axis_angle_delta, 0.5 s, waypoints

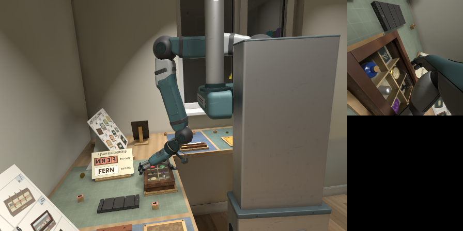R 225 384 40, 43 7 -90, -13 99 1, 96, tips 14 -34 108, 21 127 109, 4 126 112. Base. Camera -675 301 503, 98 0 -21, -2 -100 -5

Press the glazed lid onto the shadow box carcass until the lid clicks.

position: 0.0 0.0 1.2; rotation: 0.79 -0.52 -0.32 0.1; thumb: 0.2 0.2 0.2; index: 0.0 -0.1 0.2; middle: 0.0 0.1 -0.1
base: 0.0 0.0 0.0
